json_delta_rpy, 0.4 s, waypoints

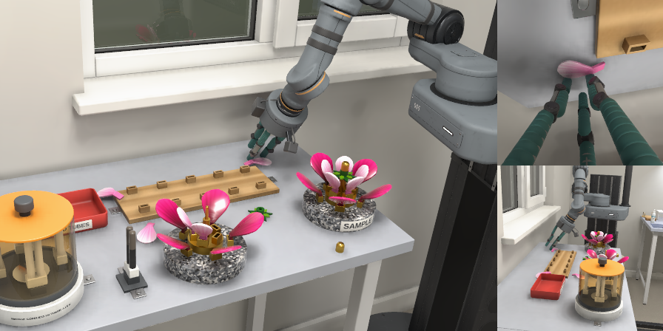R 476 -202 23, 17 -52 -84, 71 65 -26, 30. Base. Camera 950 1155 746, -28 -84 -47, -96 28 7

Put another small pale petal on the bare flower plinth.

{"arm": {"position": {"x": 0.6, "y": 15.8, "z": 0.9}, "rotation": {"roll": 0.1, "pitch": 0.1, "yaw": 0.0}}}
